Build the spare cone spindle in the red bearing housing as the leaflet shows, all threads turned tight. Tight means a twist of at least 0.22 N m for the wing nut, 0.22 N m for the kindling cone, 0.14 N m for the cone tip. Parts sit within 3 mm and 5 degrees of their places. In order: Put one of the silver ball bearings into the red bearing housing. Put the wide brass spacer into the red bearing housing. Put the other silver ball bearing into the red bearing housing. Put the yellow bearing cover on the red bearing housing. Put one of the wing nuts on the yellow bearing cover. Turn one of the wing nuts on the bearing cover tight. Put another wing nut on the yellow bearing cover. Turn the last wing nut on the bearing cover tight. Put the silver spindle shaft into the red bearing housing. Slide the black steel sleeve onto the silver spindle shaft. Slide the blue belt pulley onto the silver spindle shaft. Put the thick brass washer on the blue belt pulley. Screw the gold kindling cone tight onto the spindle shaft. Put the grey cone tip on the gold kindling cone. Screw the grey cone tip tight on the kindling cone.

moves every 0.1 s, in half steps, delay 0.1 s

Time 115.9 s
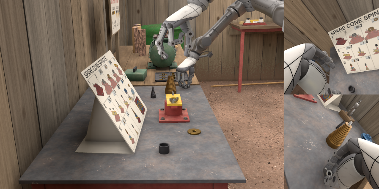C516 R558611670500600500415500448011t516535634i526562635m507562635r489544571e645503689 L527538500500600500595499530054t513484634i525414636m507414635r489456572e592478430

R502494498t501515496m500493497r500500497
R502488498t501514496i499492497r500500497
R502470498t501514496r500500497
R504446497t501509497i499494498m499496498r500500497
R501416496t501510497r500501497
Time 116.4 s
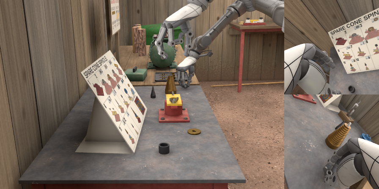C516 R558608670500600500415500448009t516536634i526562635m507561635r489544566e648502690 L527538500501600500595499530054t513484634i525414636m507414635r489456572e592478430

R501388496t501510497r500501497
R493390469500502500500t501511497r500501497
R482422428t501512497i498493498m500495498
R470460391500502500500t501513496i498492497m500494497r500501498e462486492
R463482374500502500500t501514496e437486488
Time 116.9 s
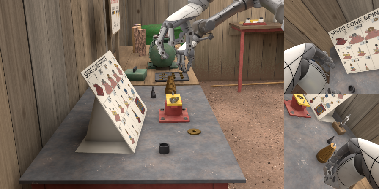C516 R557586664500600500414500449009t516536634i526562636m506561635r489545562e656499690 L527538500500600500595500530054t513484634i525414636m507414635r489456572e592478430

R462490366500502500500t501514496r500502499e422490484
R466496366500504500500t501514496e416498481
R466494368t501514496
R466496368498502502500t501514496
R464494368498502502500t501514496
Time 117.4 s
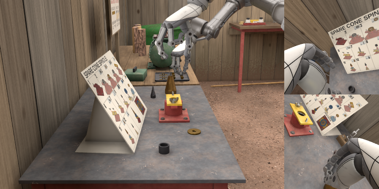C516 R547584632501600501413501451009t516536634i526562636m506561635r489547560e638497686 L527538500500600500595499530054t513484634i525414636m507414635r489456572e592478431

R465496370498504500500t501514496
R465494370498504500500t501514496e395512450
R465494370t501514496e393510439
R466494376498502502500t501514496i498492497e400510435
R472496389t500514495
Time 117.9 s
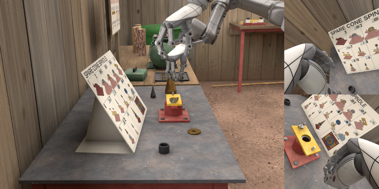C516 R538583598501600501412501453009t516536634i526562636m506561635r489547560e613499675 L527538500500600500595499530054t513484634i525414636m507414635r489456572e592478430

R478504414500502502500t500514495
R487518443t500514495m500495498
R493522471t500514496
R498512490t500514496
Rt500514496
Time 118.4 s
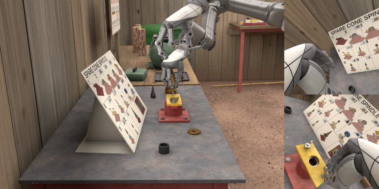C516 R532586579500600501411500454009t516536634i526562636m507561635r489547560e597504663 L527538500500600500595499530054t513484634i525414636m507414635r489456572e592478430

Rt500514496
Rt500514496
Rt500514496
R502500500t500514496
R500502500t500514496
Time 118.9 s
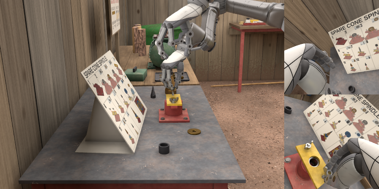C516 R532586579500600500411500454009t516536634i526562635m507561635r489547560e597504663 L527538500500600501595499530054t513484634i525414636m507414635r489456572e592478430

R500506500t500514496
R500508500t500514496
R502510500t500514496
R502510500t500514496
R502510502t500514496
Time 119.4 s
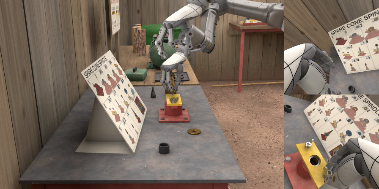C516 R532588579500600500411500454009t516536634i526562635m507561635r489547560e597506663 L527538500500600500595499530054t513484634i525414636m507414635r489456572e592478430

R502510502t500514496
R502510500t500514496
R502506500t500514496
R502502500t500514496
Rt500514495
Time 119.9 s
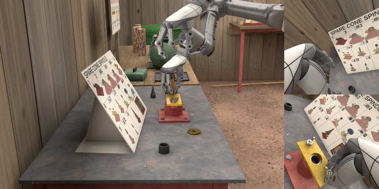C516 R532591579500600500411500454009t516536634i526562635m507561635r489547560e596508663 L527538500500600500595499530054t513484634i525414636m507414635r489456572e592478430

Rt500514495
Rt499514495
Rt499513496
Rt499513496
R502500502t499513496
Rt499514496
Rt499513496
Rt499513496i498491497
Rt499513496
Rt499507498i499496499m500497499
R502498500t500501500i500499500m500499500
R502496498t500499500i500501500m500501500
R499494496
R497492494t500499500i500501500m500501500
R497492492i500501500m500502500
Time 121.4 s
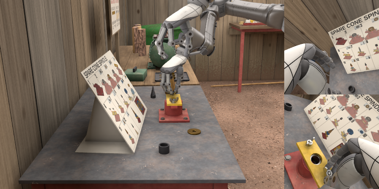C516 R532590578500600500411500454014t516533635i526563636m507563635r489547560e596508663 L527538500500600500595499530054t513484634i525414636m507414635r489456572e592478430

R497494492t500497499i500505500m500505500
Rt499494499i500509500m500509500r500498505
Rt499491498i500511500m500512500
Rt499492499m500509500r500499506
Rt500497500r500499506
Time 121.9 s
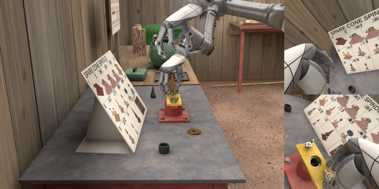C516 R531590577500600500411500454035t514523633i526575636m507575635r489545565e595507662 L527538500500600500595499530054t513484634i525414636m507414635r489456572e592478430

Rt500502501r500499505
R505498495r500499504
R506498487r500499502
R504498477t500501500e485500484
R497498470e477498473
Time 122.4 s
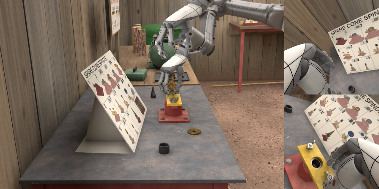C516 R532590575500600500411500454035t514525634i526576636m507576635r489543571e594507661 L527538500500600500595499530054t513484634i525414636m507414635r489456572e592478430

R482498466e472500468
R465500471e470502464
R453500496e480500475
R451498524e494496491
R474498551t501505499e515496518
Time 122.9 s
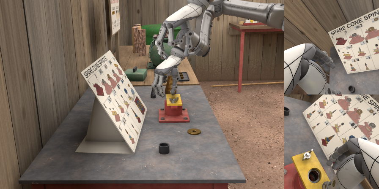C516 R524590571500600501411501454037t514523635i526576636m507576635r489543571e589507655 L527538500500600501595499530054t513484634i525414636m507414635r489456572e592478430

R504498564e530496536
R543500550
R564500520
R559500476t499495501
R536500446t499494501
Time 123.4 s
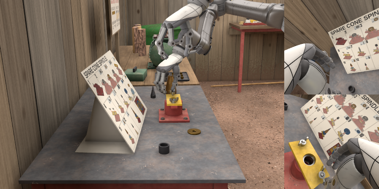C516 R531590579499600500411500454031t515529633i526576636m507576635r489543571e596507663 L527538500500600500595499530054t513484634i525414636m507414635r489456572e592478430

R498500436t499495501
R463500449
R443498485e472494464
R445498523498500500500t501504500e492492487
R472498553t501505499e515492516
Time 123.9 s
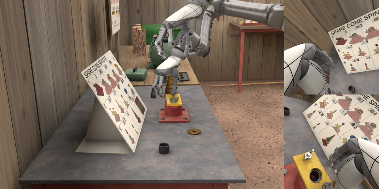C516 R524590570500600501411501454039t514521635i526576636m507576635r489543571e589508655 L527538500500600501595499530054t513484634i525414636m507414635r489456572e592478430

R505498568t501505499
R543498550
R564500520
R559502476t499496501
R536502448t499495501
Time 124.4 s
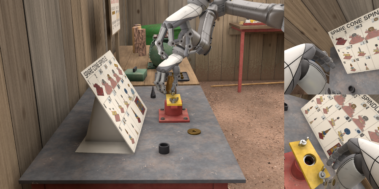C516 R530590580500600500411500454031t515529633i526576636m507576635r489543571e596507662 L527538500500600500595499530054t513484634i525414636m507414635r489456572e592478430

R496500436t499495501
R461498450e457498448
R443498485
R445498523t501504500
R472498553t501506500
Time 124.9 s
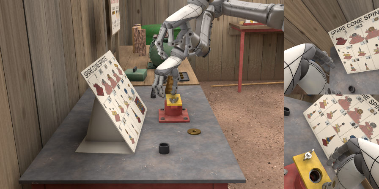C516 R524591570501600500411500454039t514521635i526576636m507576635r489543571e589508655 L527538500500600501595499530054t513484634i525414636m507414635r489456572e592478430

R505498568t501505499
R543500550
R562500520
R559500476t499495501e503504504
R536500448t499495501
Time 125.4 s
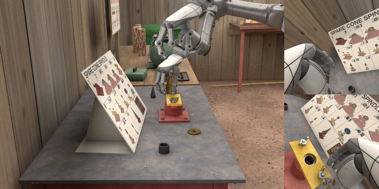C516 R530590580500600500411500454031t515529633i526576636m507576635r489543571e596508663 L527538500500600500595499530054t513484634i525414636m507414635r489456572e592478430

R496500438t499495501
R461500450
R443498485t500501500
R445498523t501504499
R472498553t501506499
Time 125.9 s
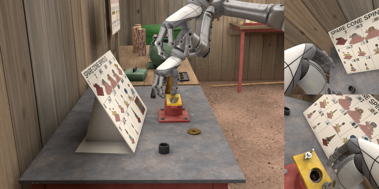C516 R524591570501600500411500454039t514521635i526576636m507576635r489543571e589508655 L527538500500600501595499530054t513484634i525414636m507414635r489456572e592478430

R505500568t501505499e530492534
R543500550
R562500520
R556502481t499496501
R531500456t499495501
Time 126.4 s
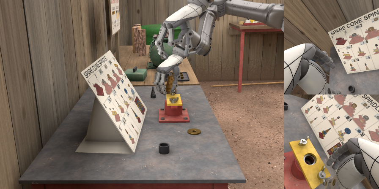C516 R531591580500600500411500454032t515528633i526576636m507576635r489543571e596508663 L527538500500600500595499530054t513484634i525414636m507414635r489456572e592478430

R504498449t499496501
R485498460
R484498478
hold
Rt501506500
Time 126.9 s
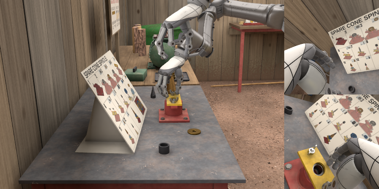C516 R529591572500600500411500454041t513519635i526576636m507576635r489543571e591509658 L527538500500600500595499530054t513484634i525414636m507414635r489456572e592478430

Rt501508499
Rt501509499
R502498498t502509499
Rt502510499
R495498495t502511498
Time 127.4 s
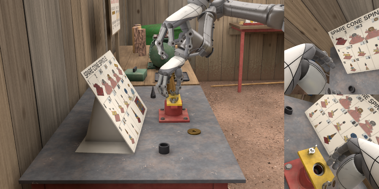C516 R530591572500600500411500454039t514520635i526576636m507576635r489543571e591509658 L527538500500600500595499530054t513484634i525414636m507414635r489456572e592478430

R489498492t502511498
R487498492t502512498
R489498496t502513498
R491496497t503515498
Rt503517497
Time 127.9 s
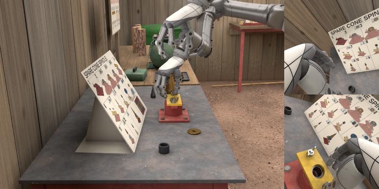C516 R528591571500600500411500454041t513519635i526576636m507576635r489543571e590509657 L527538500500600500595500530054t513484634i525414636m507414635r489456572e592478430

Rt503518497
Rt503519497
Rt504520497
R494498499t504521496
Rt504521496
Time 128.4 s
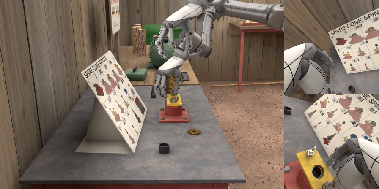C516 R528591571500600500411500454039t514520635i526576636m507576635r489543571e590509657 L527538500500600500595499530054t513484634i525414636m507414635r489456572e592478430

R489496498t504522496
R485496496
R483496497t504523495
R481496497t504524495
R481498497t505526494
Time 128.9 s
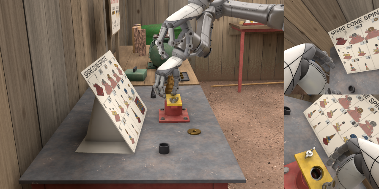C516 R527591571501600500411501454040t514520635i526576636m507576635r489543571e589509655 L527538500500600500595500530054t513484634i525414636m507414635r489456572e592478430

R482496499t505526494
Rt505528494
R486496500t505529493
Rt506530493
Rt506531492
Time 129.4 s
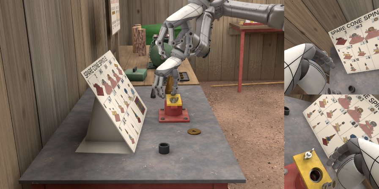C516 R526591570501600500411501455040t513519635i526576636m507576635r489543571e589509655 L527538500500600500595500530054t513484634i525414636m507414635r489456572e592478431

Rt506532492
R492496501t506533492
R507496503t506534491e502496500
R519492505e510490509
R515468504
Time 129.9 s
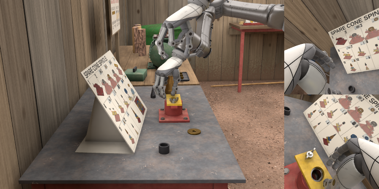C516 R527591570500600500411500455019t517540631i526576636m507576635r489543571e589509655 L527538500500600500595499530054t513484634i525414636m507414635r489456572e592478431

R511444504t498487504
R491416522500492500500t495476507
R473408545500484500500t495476507
R452416569500476500500t497486503
R441430583502472500500
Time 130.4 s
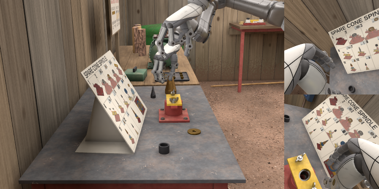C516 R523573579500600500416500446032t515528634i526576636m507576635r489543571e597494659 L527538500500600501595500530054t513484634i525414636m507414635r489456572e592478430

R436436590502472500500
R436436590500472500500
R438436589500470500500
R441438587500468500500
R446444580500470500500
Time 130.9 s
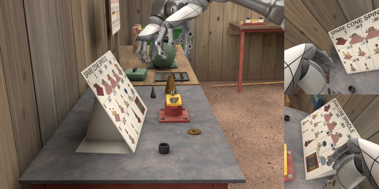C516 R507558599500600500430500428034t514525634i526576636m507576635r489543571e600490660 L527538500500600501595499530054t513484634i525414636m507414635r489456572e592478430

R454452566502474500500
R466464550502482500500
R477472534502488500500
R489484520
R497494507500498502500
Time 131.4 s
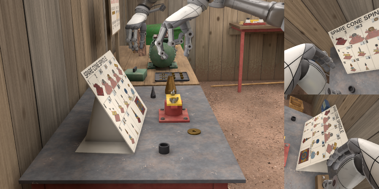C516 R497549613500600500444500417034t514525634i526576636m507576635r489543571e594497657 L527538500500600500595499530054t513484634i525414636m507414635r489456572e592478430

hold
hold
hold
B507500501
B518500502
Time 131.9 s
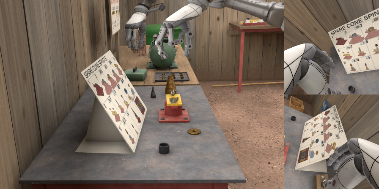C516 R496548614499600500444499417034t514525634i526576636m507576635r489543571e593498657 L527538500500600500595500530054t513484634i525414636m507414635r489456572e592478430

R500500498 B531501503
B538501503
B542501503
B539501503
B532501503
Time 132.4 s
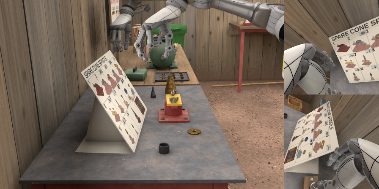C516 R476549612500600500445500416034t514525634i526576636m507576635r489543571e573498656 L507539499501600500595499531054t513484634i525414636m507414635r489456572e574478430

B519500502
hold
hold
R506496501500500500500
hold
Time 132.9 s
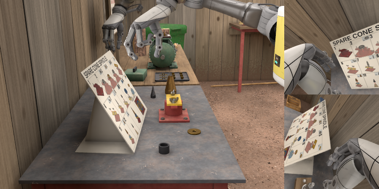C516 R473548612499600500446499416034t514525634i526576636m507576635r489543571e569497657 L504538499500600500595500531054t513484634i525414636m507414635r489456572e570478430

hold
hold
hold
R506494499
hold
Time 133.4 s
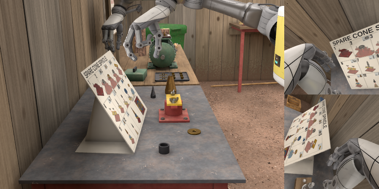C516 R472549612500600500446500416034t514525634i526576636m507576635r489543571e568498656 L503538499501600500595499531054t513484634i525414636m507414635r489456572e570478430

hold
R500520500
R500542500t500497500i500503500m500502500
R502566500
R500576500m500502500
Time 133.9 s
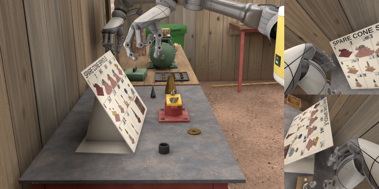C516 R472554612500600500446500416037t514524634i526577636m507577635r489543571e568500656 L504538499500600500595499531054t513484634i525414636m507414635r489456572e570478430

R500578502e488536498
R502570500
R502552500
R502536498
R502518500
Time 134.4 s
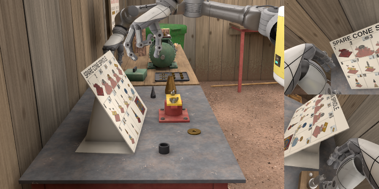C516 R471572612500600500446500416040t514523634i526579636m507579635r489543571e566509658 L504538499500600500595499531054t513484634i525414636m507414635r489456572e570478430

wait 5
R502496498
hold
hold
hold
R504514499
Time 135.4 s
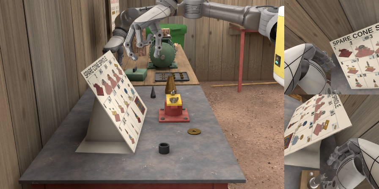C516 R471573612500600500446500416040t514523634i526579636m507579635r489543571e566509658 L504538499500600500595499531054t513484634i525414636m507414635r489456572e570478430

R504534499
R504558499502500500500e487530492
R502570500e486534490
R502570500e486538490
R502562502e489538492
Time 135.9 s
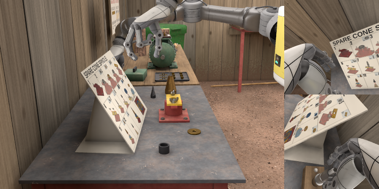C516 R471587612500600500446501416040t514523634i526579636m507579635r489543571e564515657 L504538499500600500595499531054t513484634i525414636m507414635r489456572e570478430

R504546499e489530492
R504530499
R504514497
hold
hold
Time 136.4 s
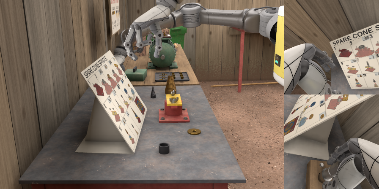C516 R471595612500600500446500416040t514523634i526579636m507579635r489543571e564519657 L504538499500600500595499531054t513484634i525414636m507414635r489456572e570478430

hold
Rt501504500i500495500m500496500
Rt501506500i500493500m500495500
Rm500495500
R502498500t501505500i499493500m500495500
Rt501504500i499493500m500495500
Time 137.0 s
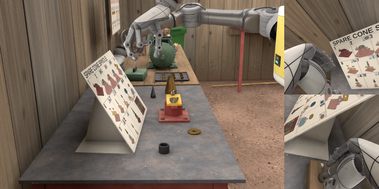C516 R471595612500600500446500416027t515529634i526571636m507573635r489543571e564519657 L504538499500600500595499531054t513484634i525414636m507414635r489456572e570478430

Rt501504500i500493499m500495500
Rt501504500i500493499m500495500
Rt500501500i500498499m500495500
Rt500499500m500495500
Rt500505499i499497499m500498499
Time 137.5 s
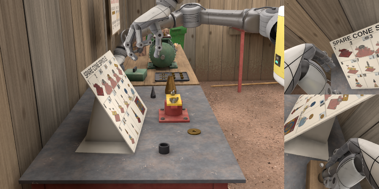C516 R471595612500600500446500416019t515530635i526566635m507566636r489543571e564519657 L504538499500600500595499531054t513484634i525414636m507414635r489456572e570478430

Rt501515496i499492498m500496497r500501498
Rt502520494i499491497m500494496r500500497
R502494500t502518495i498491497r500500497
R502486500t501517495i498491497m499492497r500500497
R502466500t501517495r500500497
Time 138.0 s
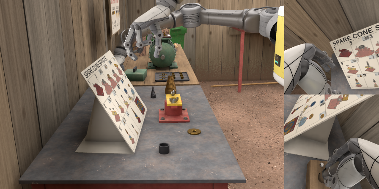C516 R471595612500600500446501416016t516533634i526565635m507566635r489543568e564519657 L504538499500600500595499531054t513484634i525414636m507414635r489456572e570478430

R504438497t502519494i498489497m499491497r500500497
R504404497t502521493i498488496m500490496r500500497e504458497
R504370497t502524491i498487495m500489495r500501497e503444493
R502350500t502524492r500501497e504438489
R502346500t502524492i497488496r500501497e504440485
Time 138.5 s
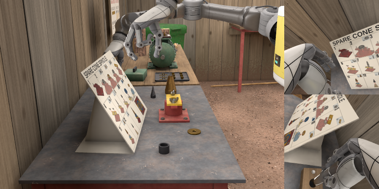C516 R471571612500600500446500416015t516534634i527564635m507566635r489544563e567507658 L504538499500600500595499531054t513484634i525414636m507414635r489456572e570478430

R518364487500490500500t502523492r500501498e506446487
R547392464500474500500t502523492e509458494
R577432441500456500500t502523492i498487495r500502499e511476502
R601464423500442500500t502523492e509490507
R613488413500436498500t502523492e505500505
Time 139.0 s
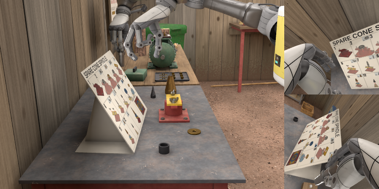C516 R485548602499600500470500405015t516534634i527564635m507566635r489547560e571497659 L504538499501600500595499531054t513484634i525414636m507414635r489456572e570478430

R619496408500432498500t502523492e498504500
R619498408500432498500t502523492i497488496e490502491
R619498410500432498500t502523492e486504486
R617496410500432498500t502523492e478504477
R619496408498430498500t501523492e473504470
